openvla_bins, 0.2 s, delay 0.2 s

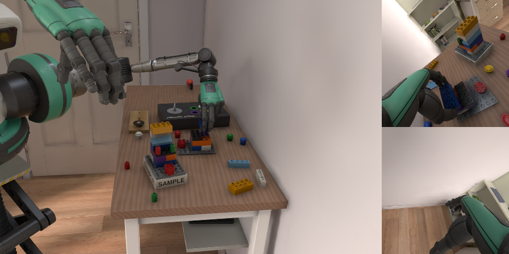R -154 -64 480, -4 90 42, 85 25 -46, 96, tips 15 -12 123, 21 106 124, 4 106 125, -13 107 122, -28 104 102. L 48 -14 1072, -4 91 42, -14 -42 89, 57, tips 15 -10 124, 24 -82 126, 6 -82 125, -10 -43 56, -22 -41 51. Base. Camera 537, 4 -90 -43

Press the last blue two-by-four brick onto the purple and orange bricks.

128 128 128 128 128 128 255 128 128 128 128 128 128 128 128 128 128 128 128 128 128 128 129 128 128 128 128 128 112 128 128 128 128 128 128 128 128 128 128 128 128 128 128 128 128 128 128
